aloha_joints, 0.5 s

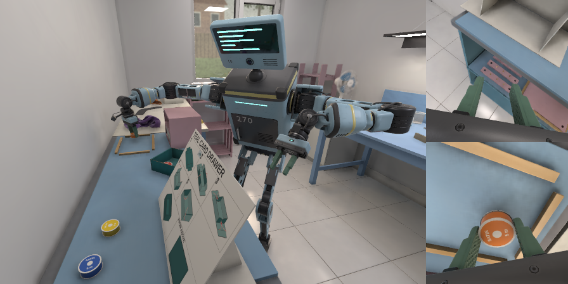R joints 138 87 -117 74 -87 91 -2, 374 -677 57, -14 4 -99, -21 -98 -1, 50. L joints 125 73 -98 140 50 -61 63, 486 248 145, 68 -20 -70, -28 -96 0, 40. Torso joints 371. Base. Camera 1154 383 509, -79 -48 -38, -53 85 1
[2.182, 1.269, -1.713, 2.443, 0.864, -1.059, 1.093, 0.37, 2.414, 1.526, -2.037, 1.293, -1.512, 1.585, -0.029, 0.45, 0.371, 0.000, 0.000, 0.000]

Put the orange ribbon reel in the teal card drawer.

[2.182, 1.270, -1.713, 2.443, 0.864, -1.059, 1.092, 0.37, 2.426, 1.499, -1.928, 1.615, -1.527, 1.688, 0.090, 0.43, 0.370, 0.000, 0.000, 0.000]
